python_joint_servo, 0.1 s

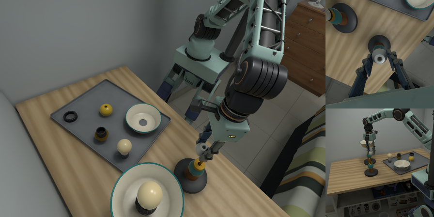R joints -42 41 -18 72 12 69 75, 544 304 220, 1 -1 -100, -78 -62 0, 43. Torso joints 327. Camera 859 290 667, -59 -29 -75, -60 78 17
arm.servo_j([-0.730, 0.716, -0.321, 1.249, 0.210, 1.203, 1.311])
arm.gripper.move(0.043)
torso.move(0.327)

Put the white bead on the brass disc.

arm.servo_j([-0.751, 0.737, -0.313, 1.223, 0.215, 1.206, 1.342])
arm.gripper.move(0.034)
